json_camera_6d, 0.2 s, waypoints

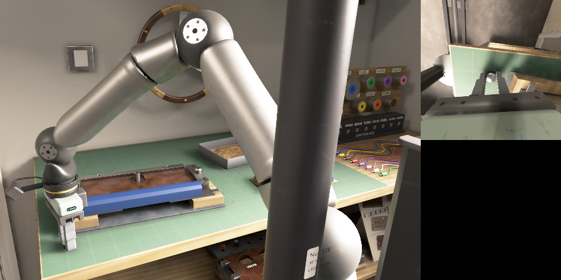R -313 222 775, -3 95 32, -62 -27 74, 23. Base. Camera 1333, 2 -95 -32
{"arm": {"position": [-0.313, 0.222, 0.775], "rotation": [-0.787, 0.180, -0.590, -0.616, -0.270, 0.740], "gripper": 0.023}, "base": [0.000, 0.000, 0.000]}

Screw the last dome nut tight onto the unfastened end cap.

{"arm": {"position": [-0.317, 0.171, 0.776], "rotation": [-0.337, 0.296, -0.894, -0.941, -0.131, 0.312], "gripper": 0.000}, "base": [0.000, -0.001, 0.000]}
